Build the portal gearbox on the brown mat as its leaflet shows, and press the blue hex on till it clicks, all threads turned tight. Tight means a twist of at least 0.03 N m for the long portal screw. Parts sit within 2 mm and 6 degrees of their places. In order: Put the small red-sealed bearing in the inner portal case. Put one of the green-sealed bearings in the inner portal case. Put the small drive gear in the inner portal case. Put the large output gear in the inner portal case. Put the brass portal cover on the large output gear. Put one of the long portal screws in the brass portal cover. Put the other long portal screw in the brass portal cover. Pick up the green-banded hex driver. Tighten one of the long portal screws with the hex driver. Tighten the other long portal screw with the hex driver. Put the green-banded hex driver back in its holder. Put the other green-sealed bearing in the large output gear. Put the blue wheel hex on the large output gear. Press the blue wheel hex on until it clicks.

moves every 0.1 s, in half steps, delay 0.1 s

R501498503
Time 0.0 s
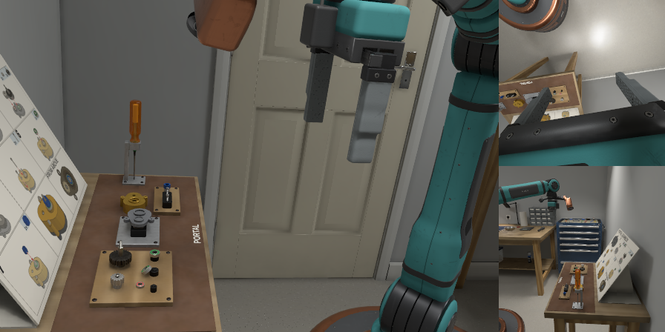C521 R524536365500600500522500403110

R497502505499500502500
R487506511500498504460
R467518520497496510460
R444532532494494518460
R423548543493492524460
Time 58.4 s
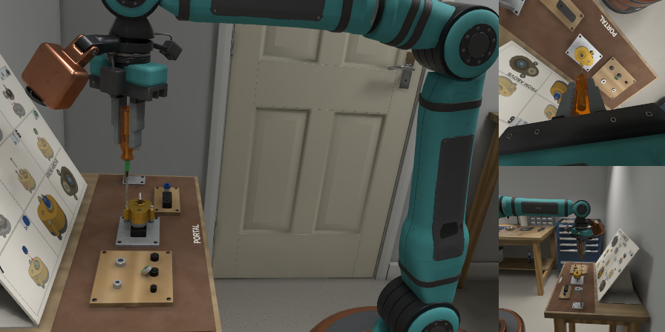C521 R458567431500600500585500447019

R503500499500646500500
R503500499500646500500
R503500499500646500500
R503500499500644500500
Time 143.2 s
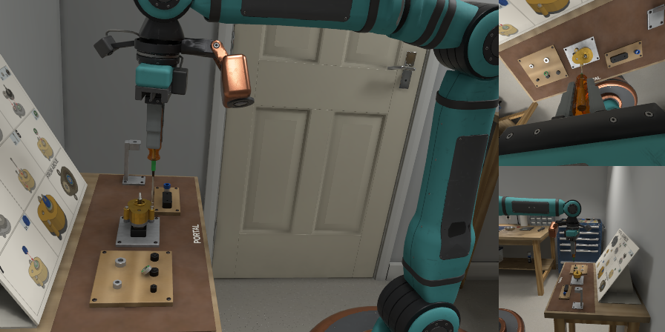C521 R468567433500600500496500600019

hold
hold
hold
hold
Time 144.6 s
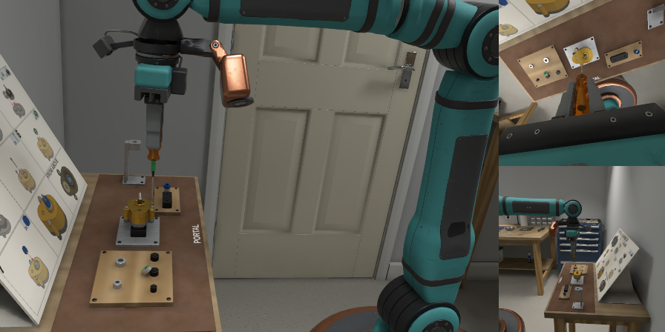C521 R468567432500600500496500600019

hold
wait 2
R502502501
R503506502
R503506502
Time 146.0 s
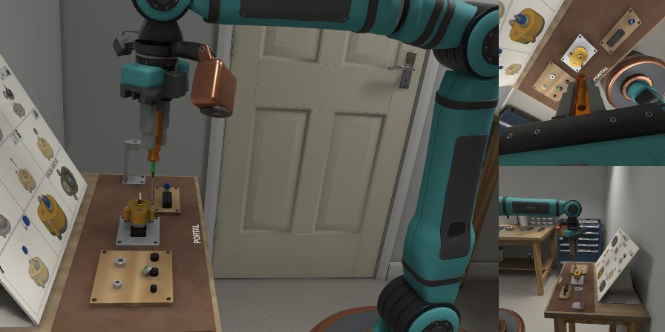C521 R468567433500600500554500584019

R502500501500646500500
R503500502500646500500
R504500500500644500500
R504500500500644500500
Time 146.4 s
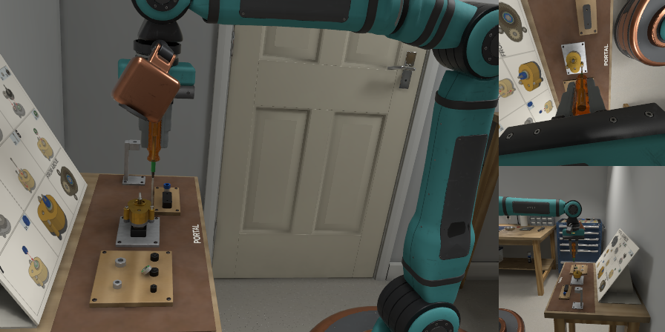C521 R468567433500600500599500516019

R503500499500644500500
R503500499500646500500
R503500499500646500500
R503500499500646500500
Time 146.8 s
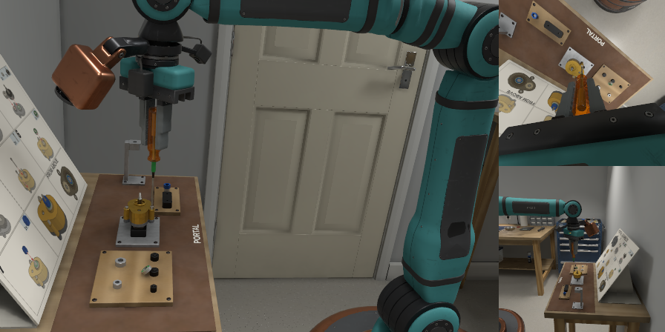C521 R468567433500600500579500438019

R503500499500646500500
R503500499500646500500
R503500499500646500500
R503500499500644500500
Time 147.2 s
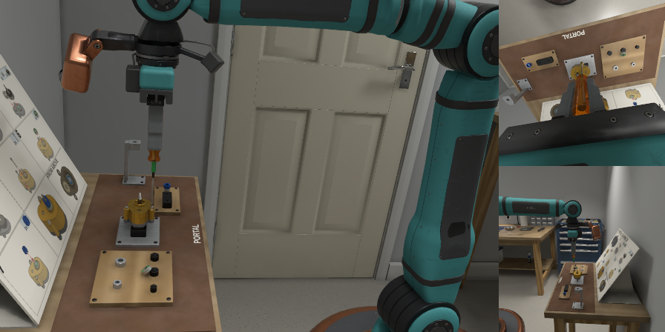C521 R468567433500600500507500400019

R503500499500644500500
R503500499500644500500
R501500498500646500500
R500500500500646500500
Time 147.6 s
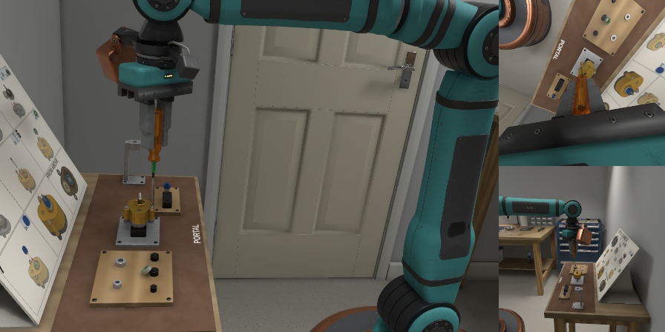C521 R468567433500600500431500428019

R500500500500646500500
R502500501500646500500
R502500501500646500500
R502500501500646500500
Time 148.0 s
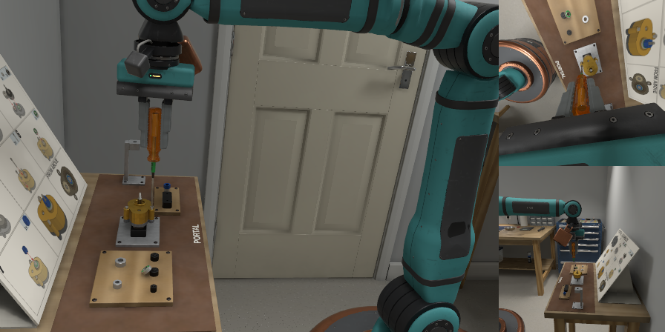C521 R468567432500600500400500503019

R502500501500644500500
R502500501500638500500
R502500501500598500500
R502500501500554500500
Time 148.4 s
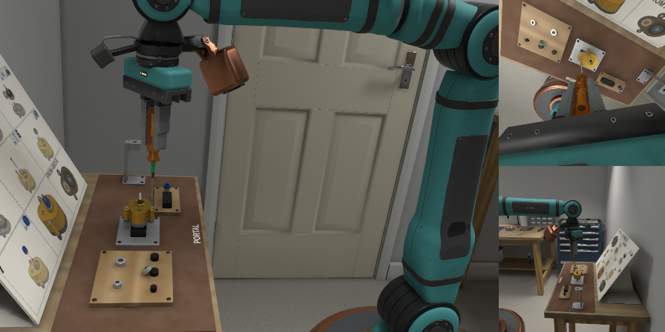C521 R468567433500600500434500575019

hold
hold
hold
hold
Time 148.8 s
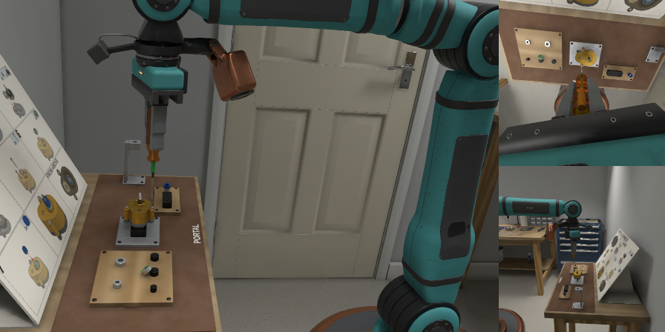C521 R468567433500600500454500589019

R502494501
R502490501500494500500
R503488499500454500500
R503492499500410500500
R503496499500374500500
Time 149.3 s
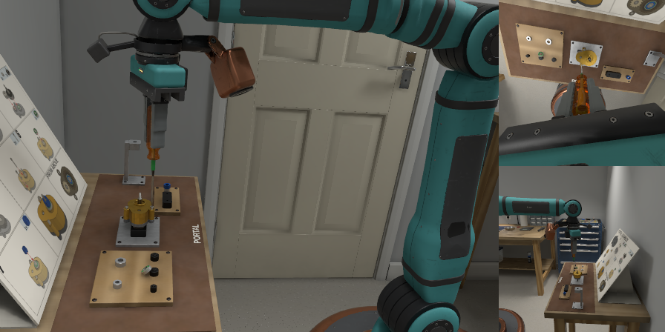C521 R468566433500600500443500582019

R502498501500362500500
R502496501500358500500
R503496499502356501500
R503498499502356501500
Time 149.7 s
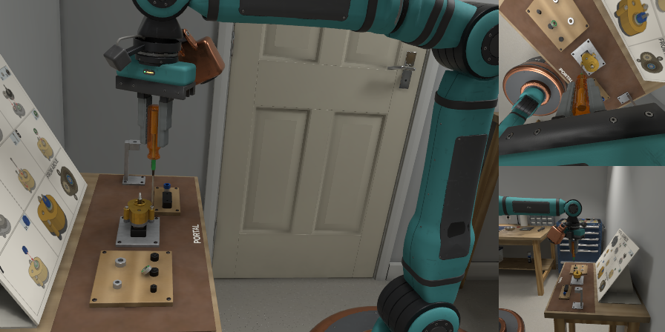C521 R468566433501600500401501517019

R503498499499356502500
R502498501499356502500
R503496502499356502500
R503496502500356500500
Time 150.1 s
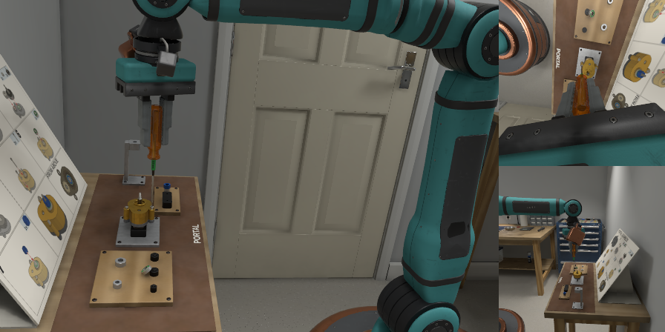C521 R468566432500600500421500438019

R503498502500356500500
R502498501500356500500
R502498501500356500500
R502496501500356500500
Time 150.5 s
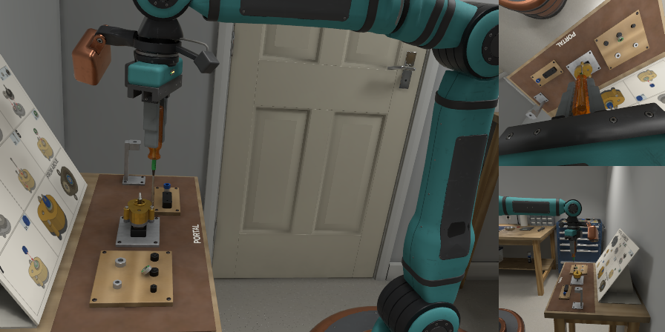C521 R468566433500600501493501400019

R502498501498356499500
R502498501498356499500
R502498501498356499500
R502498501500356500500
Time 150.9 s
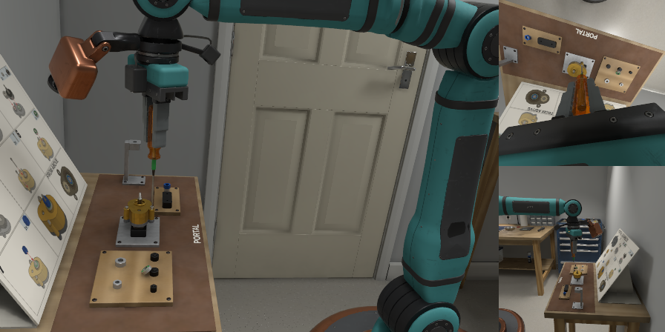C521 R468566433500600501569500427019

R502498501500356500500
R502498501498356499500
R502496501498356499500
R501496503498356499500
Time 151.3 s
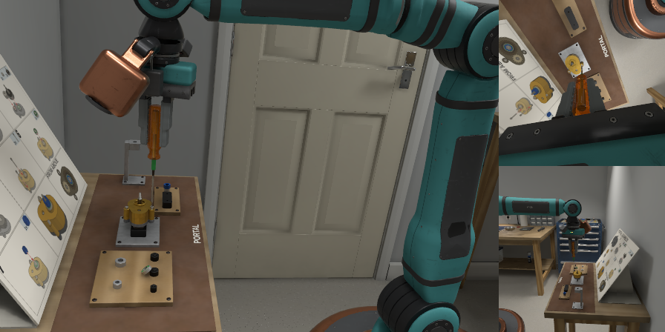C521 R468566433500600500600500502019

R502498501500356500500
R502498501500356500500
R501500498501356498500
R500498500501356498500
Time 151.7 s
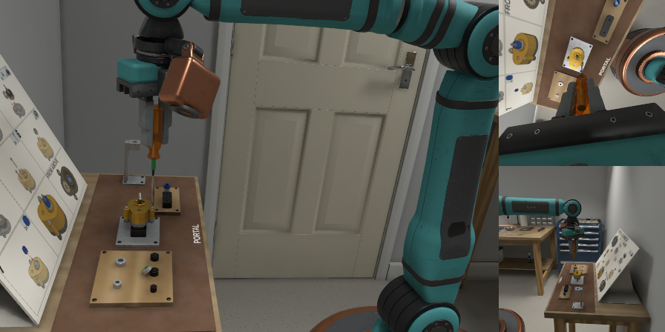C521 R468566433500600500565500576019

R500500500500364500500
R502498501500402500500
hold
hold
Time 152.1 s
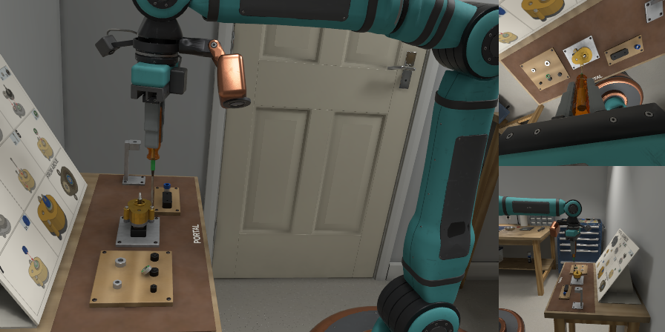C521 R468566433500600500501500600019

R503498499502496501500
hold
hold
R502498501
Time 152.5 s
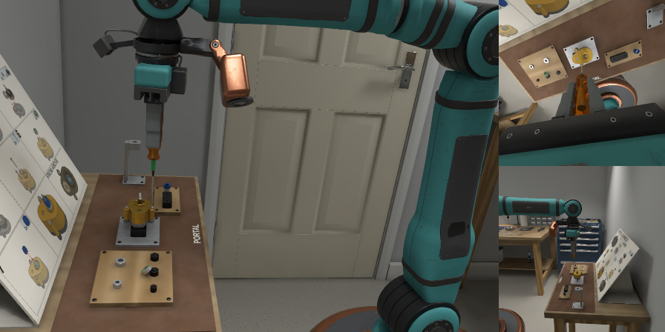C521 R468566433500600500497500600019

R502500501
R500504500
R501506498
hold
hold
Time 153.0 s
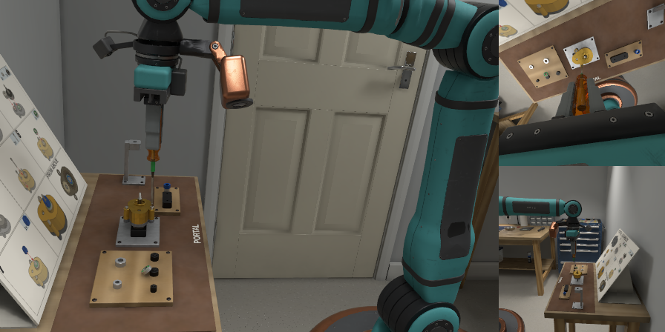C521 R468567432500600500497500600019

hold
R502500501498544499500
R502500501500592500500
R503500502500628500500
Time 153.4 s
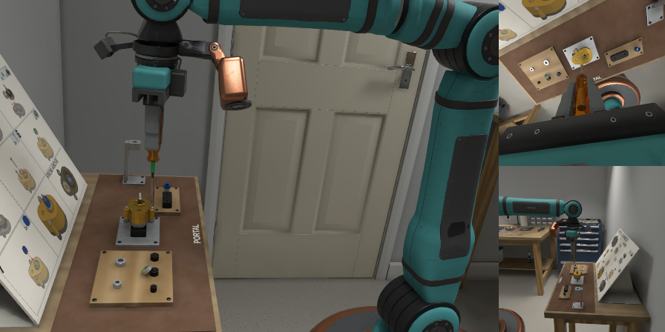C521 R468567432500600500508500600019

R503500502499642502500
R503500502499644502500
R503500502500646500500
R503500502500646500500
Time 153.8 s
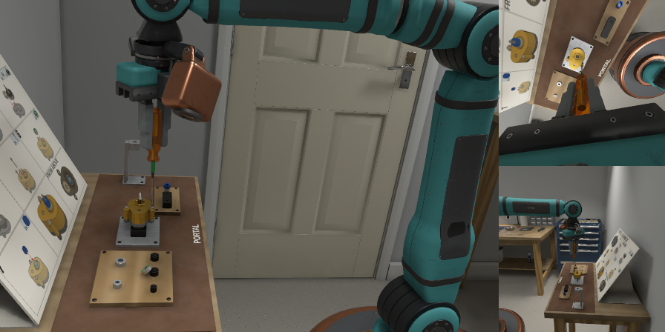C521 R468567433500600500577500564019

R503500502499646502500
R504500500500646500500
R504500500500646500500
R504500500500646500500
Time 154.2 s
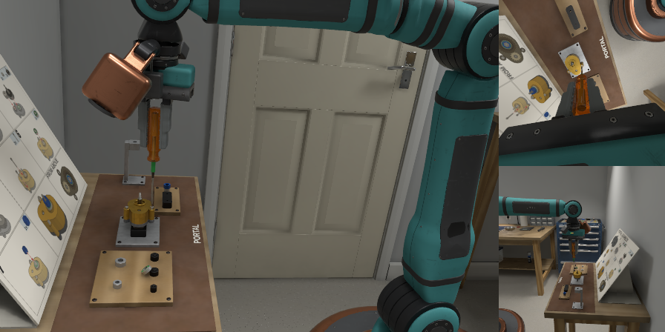C521 R468567433500600500599500485019

R504500500502644501500
R503500499502644501500
R503500499502646501500
R503500499500646500500
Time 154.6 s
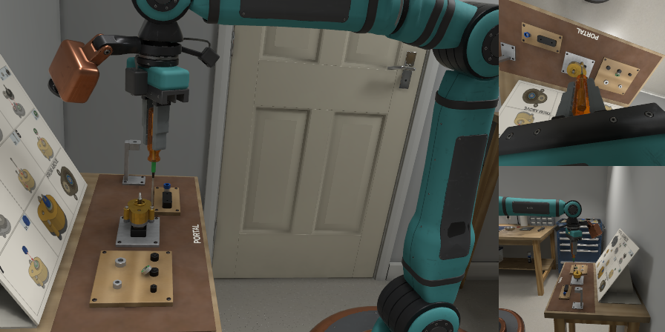C521 R468567433500600500556500417019

R503500499502646501500
R503500499502646501500
R501500498502646501500
R501500498500646500500
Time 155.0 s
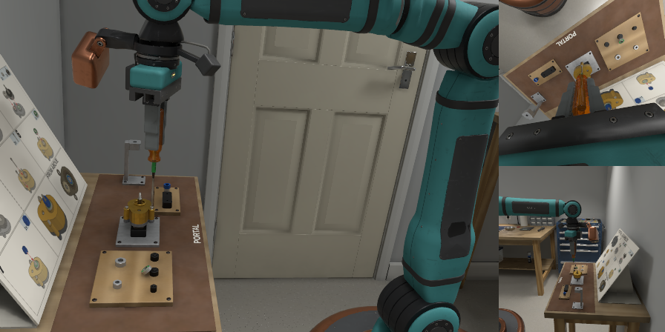C521 R468567433500600500476500403019

R501500498501644498500
R501500498500644500500
R501500498500644500500
R500500500500646500500
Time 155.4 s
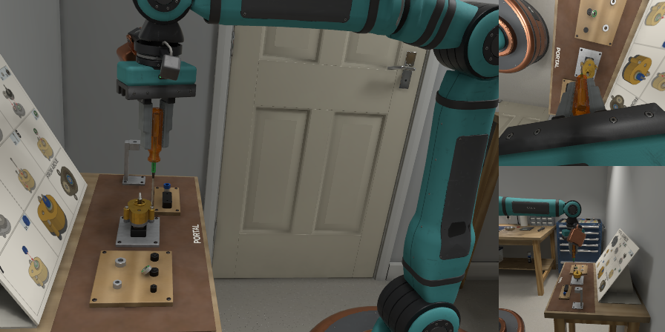C521 R468567432500600500412500452019

R500500500501646498500
R500500500500646500500
R500500500500646500500
R502500501500646500500
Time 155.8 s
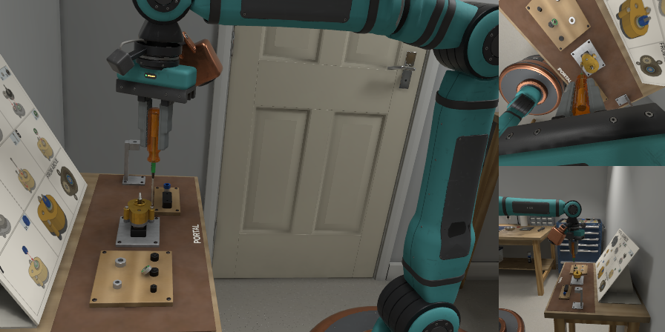C521 R468567432500600500406500533019

R502500501498638499500
R502500501500600500500
hold
hold
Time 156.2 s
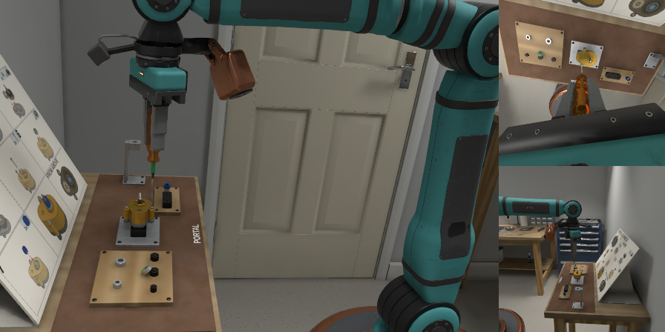C521 R468567432500600500450499586019

hold
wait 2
R502494501
R502490501498494499500
R502488501498454499500
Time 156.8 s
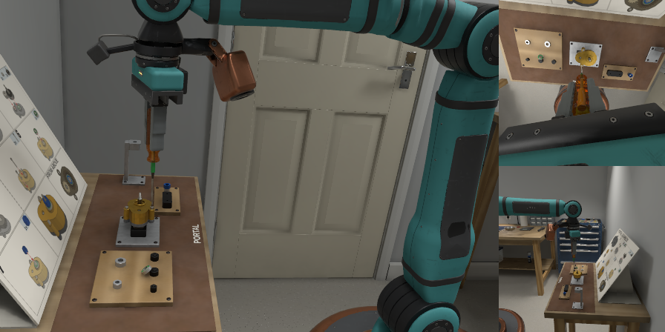C521 R468567432500600500454500589019

R502490501500410500500
R502494501500376500500
R503498499502362501500
R503498499500358500500
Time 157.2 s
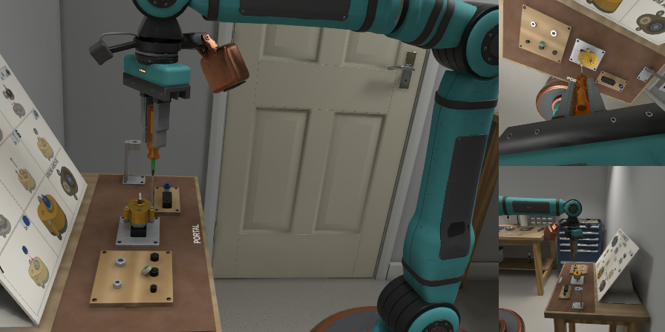C521 R468566432500600500423500563019

R503498499500356500500
R503498502500356500500
R503498502499356502500
R503498502499356502500
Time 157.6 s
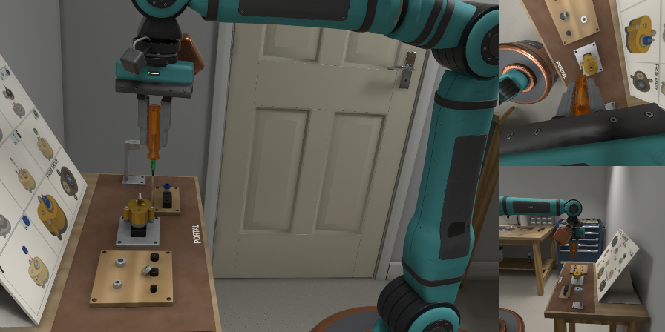C521 R468566432501600500401501486019

R503496499499356502500
R502498501500356500500
R502498501500356500500
R503498502500356500500
